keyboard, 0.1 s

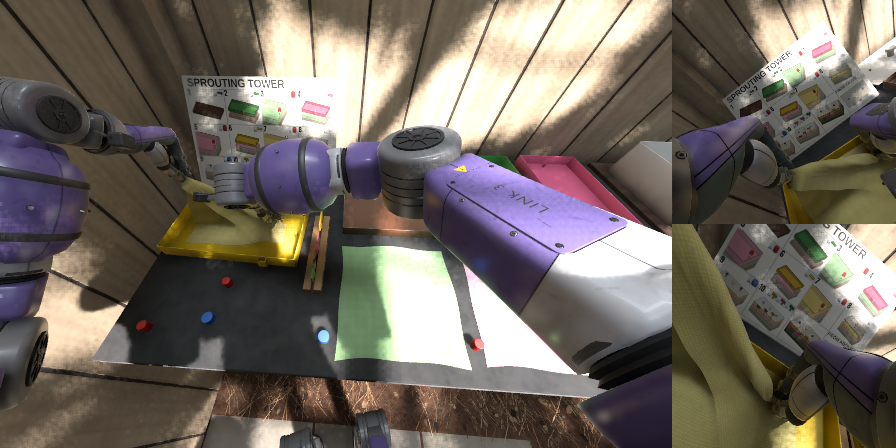R -174 451 396, 0 100 1, 11 -1 99, 2, tips 15 30 124, 21 45 124, 5 48 125, -12 47 122. L -333 310 389, 0 100 8, -11 8 -99, 0, tips 13 -41 125, 21 -53 126, 4 -48 124, -13 -48 121. Base. Camera 483, 0 78 63, 100 0 0

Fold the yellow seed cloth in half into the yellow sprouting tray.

R> x2 L> a1 f3 w4
